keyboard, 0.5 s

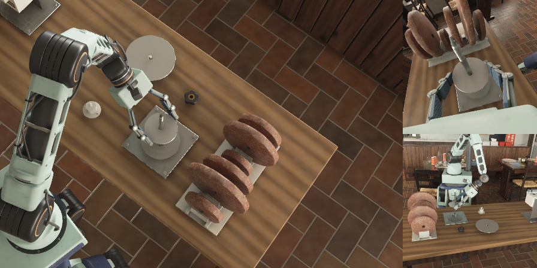R 3 1438 514, 54 69 -47, -66 0 -75, 94. Base. Camera 1563, 8 94 33, 100 -8 0

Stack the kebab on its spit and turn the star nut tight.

> d1 f68 s1 x9
